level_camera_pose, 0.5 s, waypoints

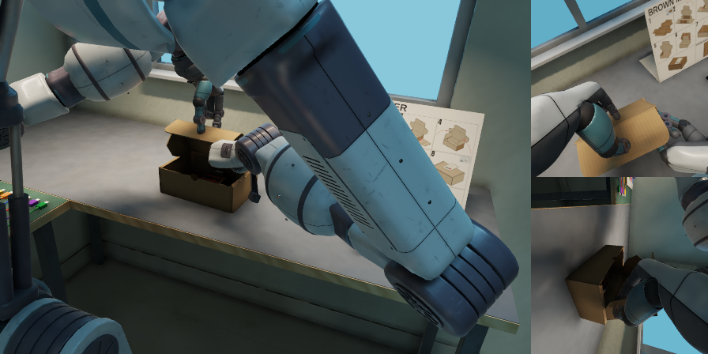R -42 457 991, 28 52 80, -94 -2 34, 0, tips 21 45 152, 25 67 154, 9 55 78. L -130 376 1038, 4 93 -37, -41 -33 -85, 29, tips 22 -24 154, 22 -92 155, 9 -54 93. Base. Camera 575, 2 44 90, 100 -5 0
R489614498528552580406498534000t500500500i500500500m500500500 L468594510504593463459467415029t500500500i500500500m500500500 B500500500

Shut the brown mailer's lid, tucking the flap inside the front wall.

R489614498528552580406498534022t500481501i497522501m499499515 L467594509504593462459467415029m500500499
